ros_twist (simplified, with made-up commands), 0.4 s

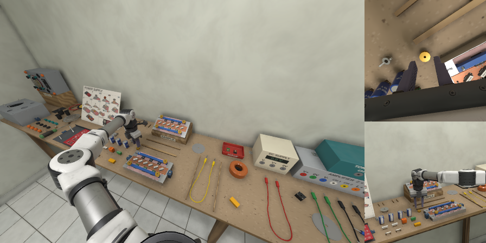R 869 125 52, -1 0 -100, -82 -57 1, 34. Base. Camera 255 -22 638, 78 -21 -59, -25 -97 0

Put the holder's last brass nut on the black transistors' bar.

twist: {linear: {x: 0.000, y: 0.001, z: -0.018}, angular: {x: 0.00, y: 0.00, z: 0.02}}
gripper: {position: 0.034}
cmd_vel: {linear: {x: 0.000, y: 0.000}, angular: {z: 0.000}}
